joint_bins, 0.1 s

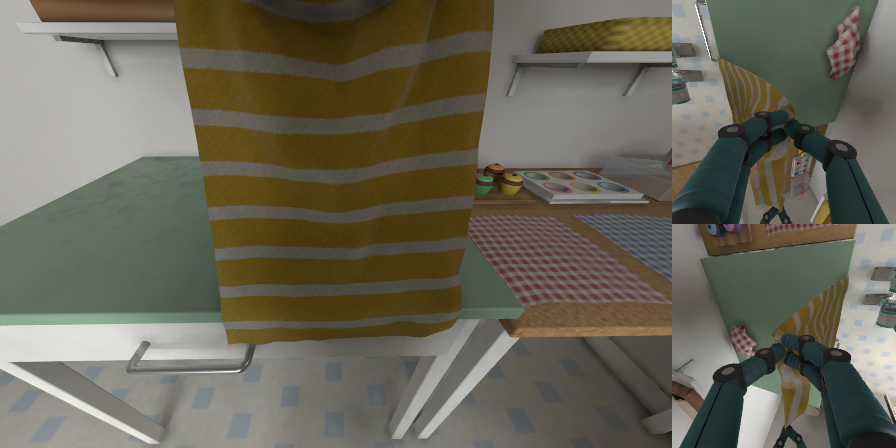R joints 94 64 -52 115 93 -90 -109, 448 -126 1149, 36 19 -92, -93 0 -36, 0, tips 0 -7 145, 12 5 147, -12 6 146. L joints 92 61 -48 115 90 -94 -107, 448 120 1149, 36 -17 -92, 93 0 37, 0, tips 0 9 145, 12 -3 146, -12 -3 146. Torso joints 487. Base. Head 0 36. Camera 196 0 1060, 81 0 -58, 0 -100 0

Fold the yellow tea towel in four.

128 125 126 120 124 129 123 0 128 128 128 128 128 128 128 128 128 128 125 126 121 124 129 123 0 128 128 128 128 128 128 128 128 128 128 128 128 128 128 128
